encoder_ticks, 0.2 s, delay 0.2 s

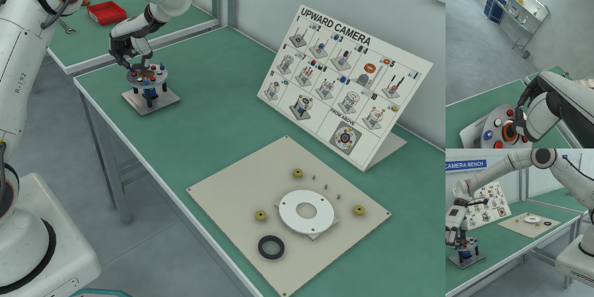R joints -24 43 75 22 82 -134, 572 405 90, -3 8 -100, -41 91 9, 0, tips 24 50 154, 26 79 157, 9 63 97, -14 58 86, -31 57 78. Torso joints 503. Camera 101 -565 720, 48 56 -68, 76 -65 0
1770,2541,2898,2302,2983,527,0,24,50,154,26,79,157,9,63,97,-14,58,86,-31,57,78,503

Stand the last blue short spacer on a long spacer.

1769,2528,2892,2291,2999,536,9,24,43,155,25,88,157,9,63,100,-14,58,89,-31,56,80,503
